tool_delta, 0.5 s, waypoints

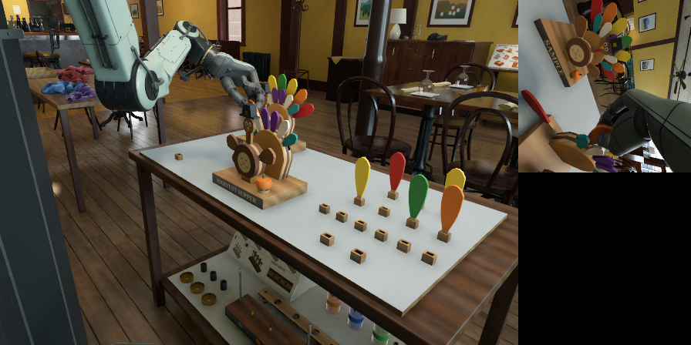R -21 206 1000, 44 73 -52, 77 0 64, 2, tips 19 48 148, 31 69 150, 8 69 150, -13 51 67. Base. Camera 420, 0 38 93, 100 -1 0

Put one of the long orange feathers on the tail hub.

R500500500500500500515t500489500i500509500m500507500r500499504 B500500500
